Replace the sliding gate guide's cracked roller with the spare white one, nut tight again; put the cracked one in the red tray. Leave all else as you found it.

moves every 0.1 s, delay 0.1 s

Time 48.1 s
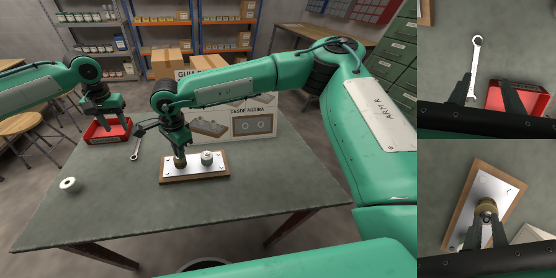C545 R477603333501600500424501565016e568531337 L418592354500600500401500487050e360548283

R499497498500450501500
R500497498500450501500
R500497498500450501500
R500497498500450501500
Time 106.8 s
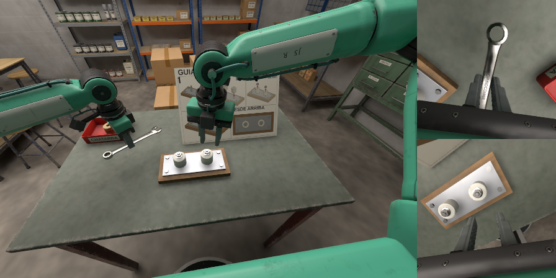C545 R503583329500600500598500478033e594507322 L431599341500600500434500575017e360550284

L509487473500534500500e496494494
L510488474500533500500e496497495
L511496479500528500500
L514505485500522500500
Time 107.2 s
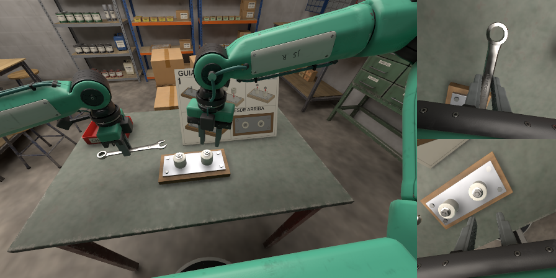C545 R503584329500600500598500478033e594508323 L435595330500600501479499598017e358549281

L515513493499512500500
L513515499499505500500
L508510501500501500500
hold
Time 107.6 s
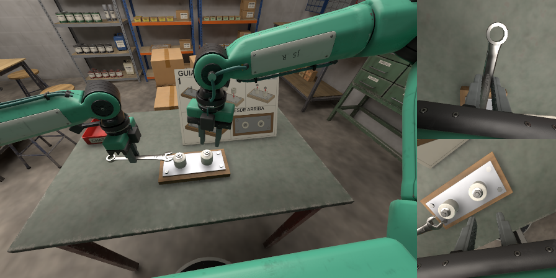C545 R503584329500600500598500478033e594508322 L441601328500600500495500600017e360552284

hold
hold
Re498497503 L502499504500503500500
L504499508500506500500
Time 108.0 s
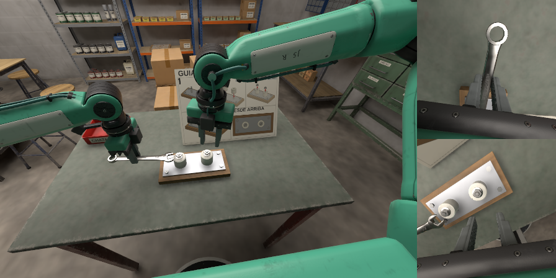C545 R503584329500600500598500478033e594508323 L441602328500600500495500600017e360552284

L504500506500505500500
hold
L501498499
hold
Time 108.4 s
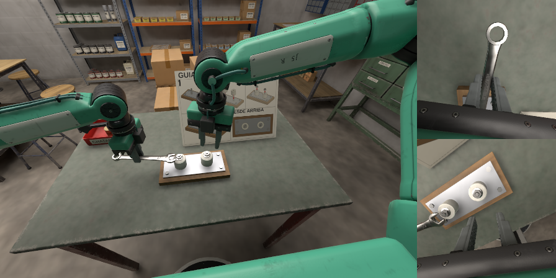C545 R503585329500600500598500478033e594508323 L442603331500600500501500600017e361553286

hold
L502498499
L504498499
L505498499
L505499500
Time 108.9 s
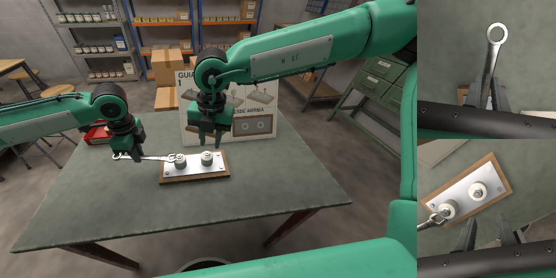C545 R503585329500600500598500478033e594508323 L443603331500600500501500600017e362553287

L506499500
L507499500
L508499500501501499500
L508499501
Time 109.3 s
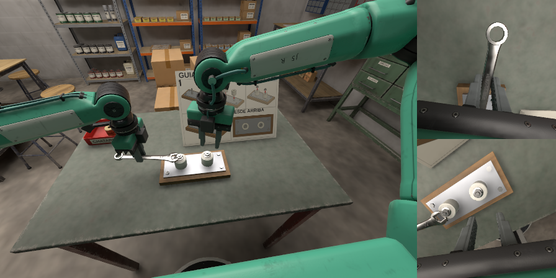C545 R503585329500600500598500478033e594508323 L444603331500600500500500600017e363553288

L507498500
L506498500
L506498500
L505499500
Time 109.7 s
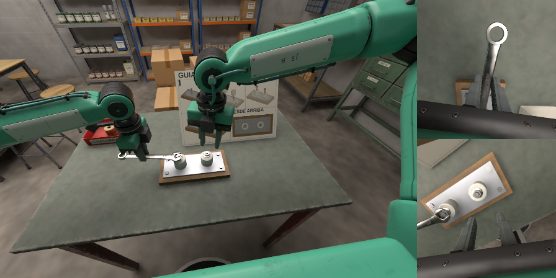C545 R503585329500600500598500478033e594508323 L447603332500600501501499600017e364553289

L504499500
hold
hold
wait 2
L502498501500503500500
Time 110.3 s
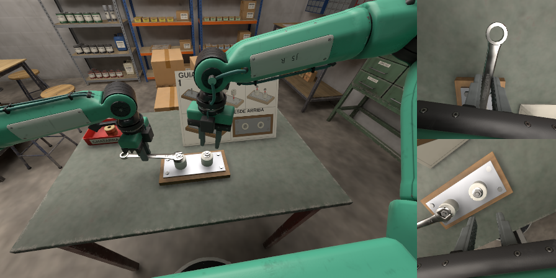C545 R503585329500600500598500478033e594508323 L448603332500600501501499600017e365553291

L502498503500505500500
L502499505500506500500
L502499505500507500500
L502498506500507500500
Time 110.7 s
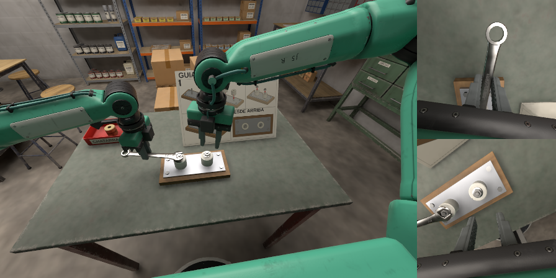C545 R503585329500600500598500478033e594508323 L448603334500600500507500600017e366553291

L502498506501507500500
L502498506501507500500
L503498506501507500500
L503498506501507500500
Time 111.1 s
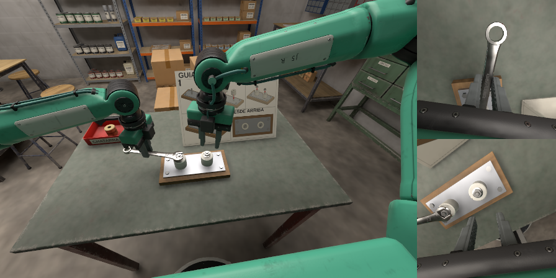C545 R503585329500600500598500478033e594508323 L448603337500600500517500599017e367554293

L503498506501508500500
L503498506501508500500
L503498506501508500500
L504498506501508500500
